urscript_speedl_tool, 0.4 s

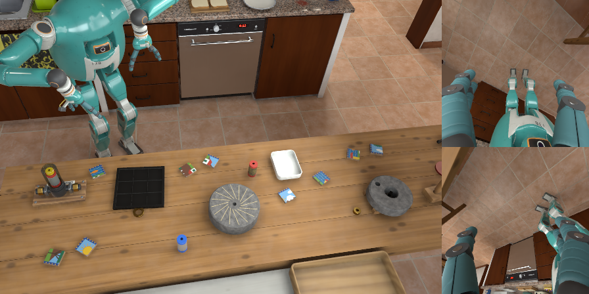R -540 1211 1206, 22 95 20, -88 11 46, 126, tips 0 -75 146, 12 74 147, -12 74 147. L -308 1136 1467, 0 100 0, -77 0 -63, 126, tips 0 75 145, 12 -74 147, -12 -74 147. Base. Camera 1338, 3 76 64, 100 -4 0

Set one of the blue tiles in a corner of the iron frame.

speedl(in_tool([-0.070, -0.092, 0.047, -0.27, 0.25, -1.19]), a=5) # right
rq_move(0) # right
set_thumb([0.000, 0.000, 0.000]) # right
set_index([0.000, 0.000, 0.000]) # right
set_middle([0.000, 0.000, 0.000]) # right
speedl(in_tool([0.000, 0.000, 0.000, 0.00, 0.00, 0.00]), a=5) # left
rq_move(0) # left
set_thumb([0.000, 0.000, 0.000]) # left
set_index([0.000, 0.000, 0.000]) # left
set_middle([0.000, 0.000, 0.000]) # left
set_base([0.000, 0.000, 0.000])
